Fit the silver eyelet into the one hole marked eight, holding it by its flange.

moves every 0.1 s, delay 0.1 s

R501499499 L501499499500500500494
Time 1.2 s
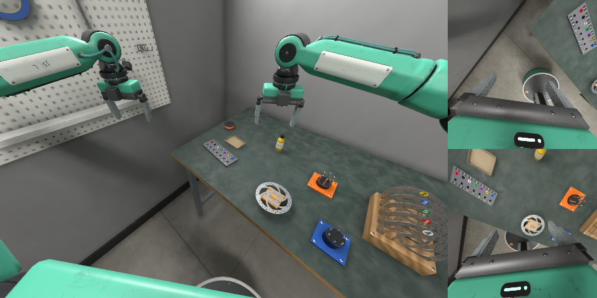C542 R544571362500600500599500486110e615530303 L419572369500600500599500486110e362529296

L506502502500499500500
L515506506500496500490
L525512512500493500500
L534517517500491500489
L538520520500491500500
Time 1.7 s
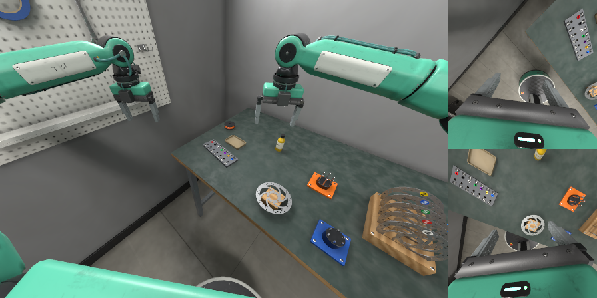C542 R544571362500600500599500486110e615530303 L429577374500600499600500496083e368528304

L540521520501490500488e532496530
L540521520501489500500
L540521520501489500489
L541522521501490500500
L541522522501490500489
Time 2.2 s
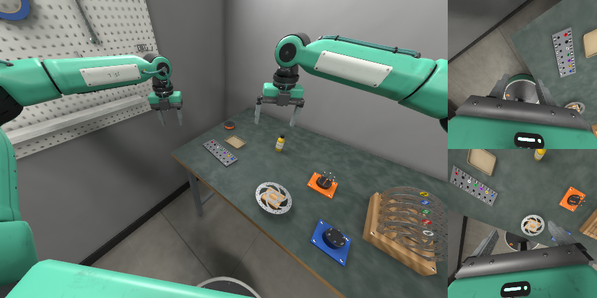C542 R544571362500600500599500486110e615530303 L451590386500600499599500516060e386528319

L541521522501489500500e541506526
L540521521501489499488e542507524
R500499498 L540522520501489499500
L539523520501489500489
L539524521501490500500
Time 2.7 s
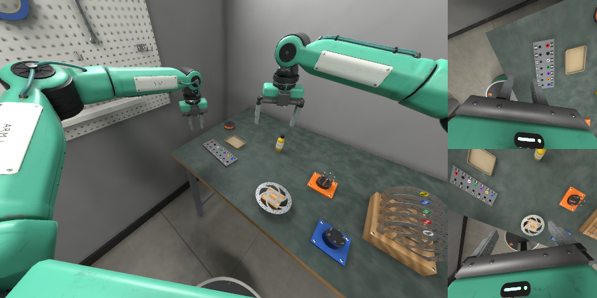C542 R544571362500600500599500486110e615530303 L473603398500600500593500536026e409533332

L537526520501490500500
L534530518501489500500
L531534517501489500500
L523536512501490499500
L512537506501491499497
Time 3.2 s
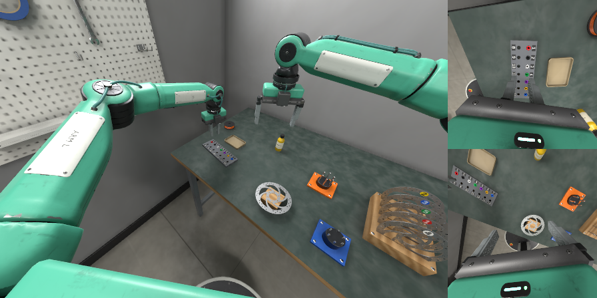C542 R544571362500600500599500486110e615530302 L490621408500600500584500554026e430546339

L503534502501492500497
L500528500501494500500e511516503
L499520499500496500500
L500511500500497500500
L500506499
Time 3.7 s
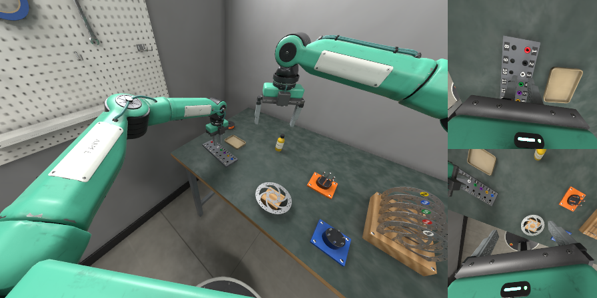C542 R544571362500600500599500486110e615530302 L492635409500600500578500562023e434553340

hold
hold
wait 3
L499498498
hold
hold
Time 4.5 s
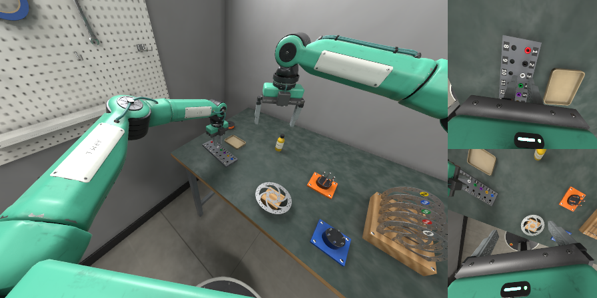C542 R544571362500600500599500486110e615530302 L491635409500600500578500563023e434553340

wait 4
L499502499
L499506500
L500508500
L500508500
L499507500
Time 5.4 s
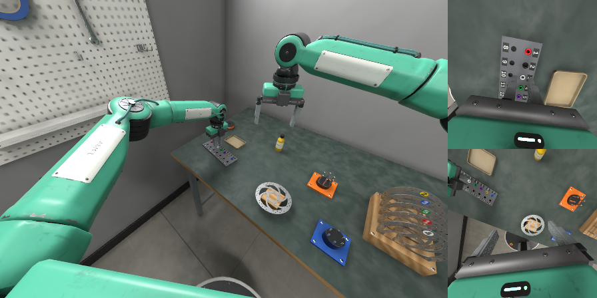C542 R544571362500600500599500486110e615530302 L491638409500600500578500563023e435555340

L499506499
L500504498
L500502499
hold
hold
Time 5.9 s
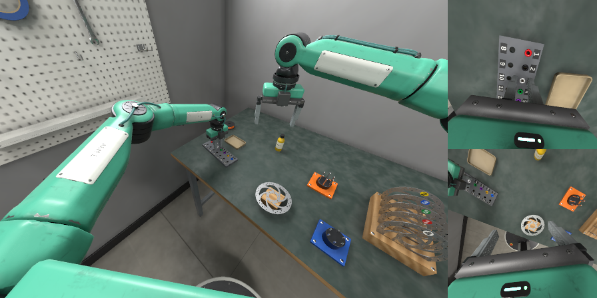C542 R544571362500600500599500486110e615530302 L491641409500600500578500563023e435557340

L499499499500500500477
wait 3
L500499498
hold
hold
L500497498
L500496498
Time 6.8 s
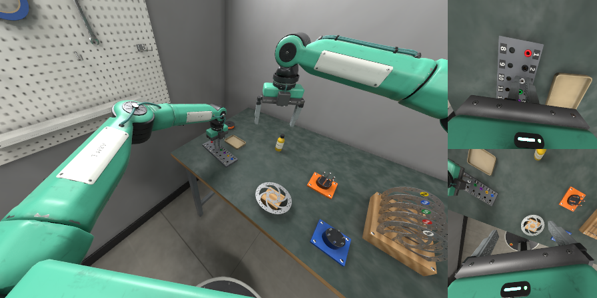C542 R544571362500600500599500486110e615530302 L491641409500600500578500563013e435557340

L499494499
L499493499
L500492498
L499492499
L496493500
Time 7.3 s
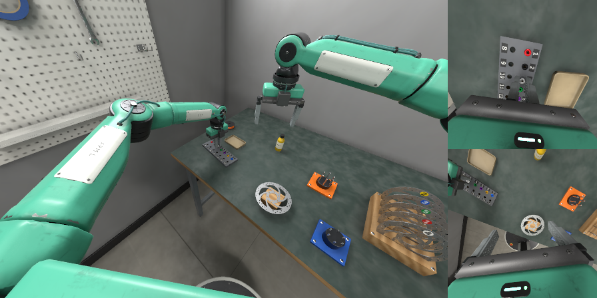C542 R544571362500600500599500486110e615530302 L491638409500600500578500562013e435555340

L493494502
L489495504
L484496506
L481497507
L480499508
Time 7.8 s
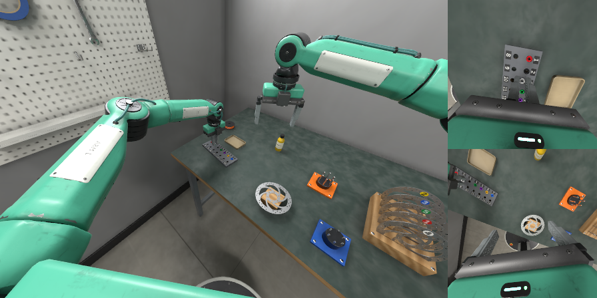C542 R544571362500600500599500486110e615530302 L485636412500600500578500563013e431555340

L481500507
L482501506
L487502504
L491503503
L496503501
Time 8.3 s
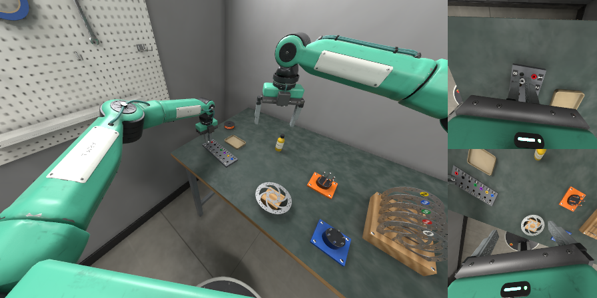C542 R544571362500600500599500486110e615530302 L476637416500600500578500563013e429557340

L499502499501500500500
hold
hold
hold
L500499499
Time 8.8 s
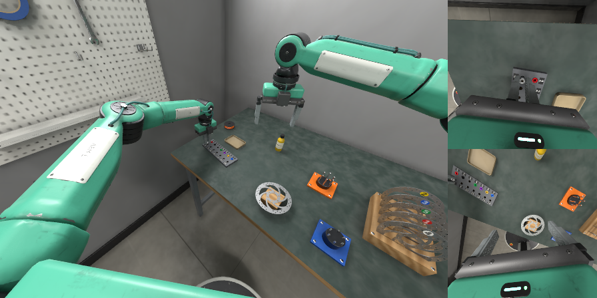C542 R544571362500600500599500486110e615530302 L476638416500600500578500563013e428557340

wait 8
L500500499
L500502499
L500504498
hold
hold
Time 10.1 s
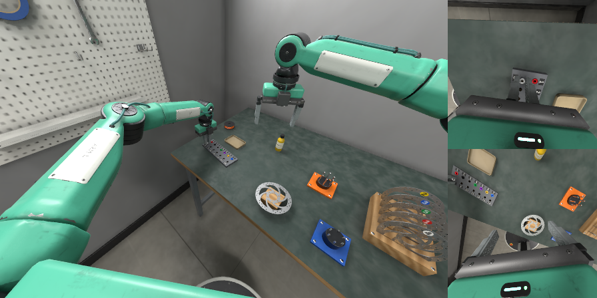C542 R544571362500600500599500486110e615530302 L476640416500600500578500563013e428558340

hold
hold
L500501499
L500503499
L500503499
L500503499
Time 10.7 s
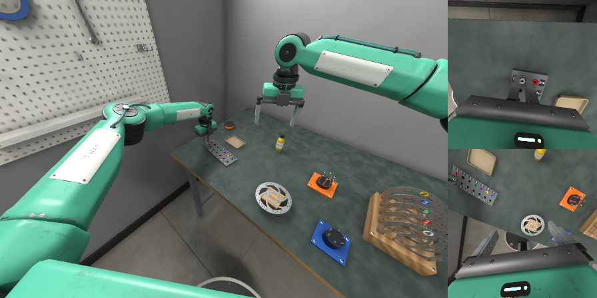C542 R544571362500600500599500486110e615530302 L476641416500600500578500563013e429559340

hold
hold
hold
L500500499500500500510
L500499499500500500508
hold
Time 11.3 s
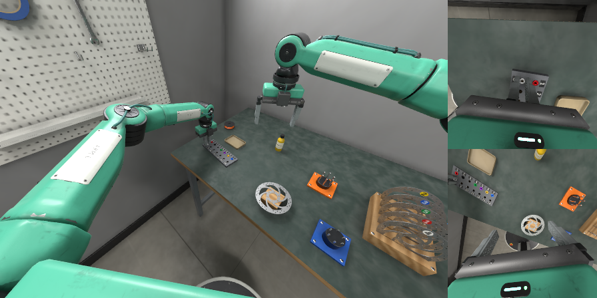C542 R544571362500600500599500486110e615530303 L476641417500600500578500562022e429559340

L499499499
L499496498
L499491498500500500504
L499484499
L500478499500500500524
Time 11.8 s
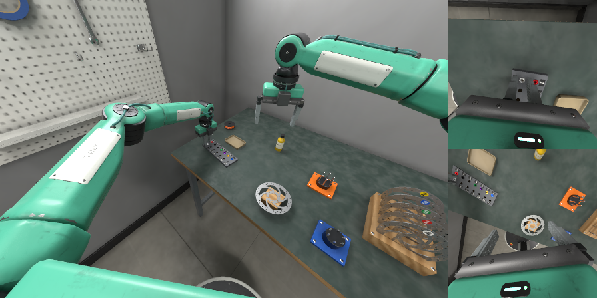C542 R544571362500600500599500486110e615530302 L476638416500600500578500562024e428557340

L500472498
L500469498500500500520e502484499
L500469498
L500472498500500500510
L499479499
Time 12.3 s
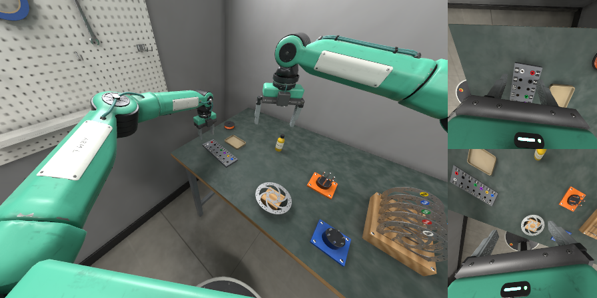C542 R544572362500600500599500486110e615530302 L476623416500600500578500562075e427548339

L499485499
L500492499
hold
hold
hold
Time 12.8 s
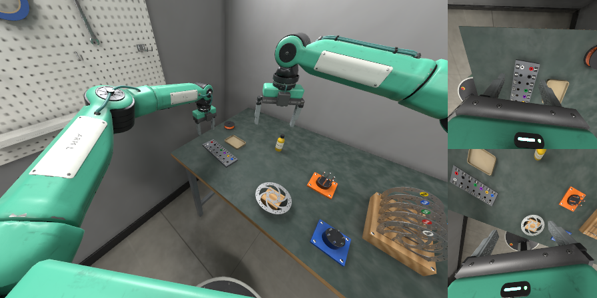C542 R544572362500600500599500486110e615530302 L476619416500600500578500563075e426546339

hold
hold
hold
hold
hold
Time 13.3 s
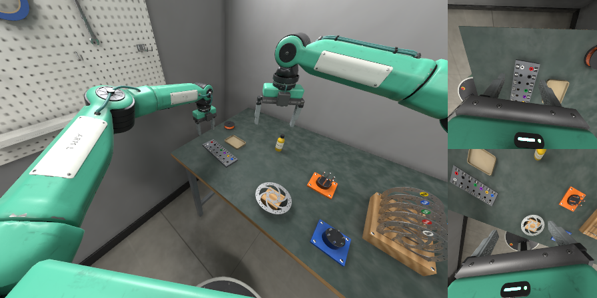C542 R544572362500600500599500486110e615530302 L476619416500600500578500563075e427546339

hold
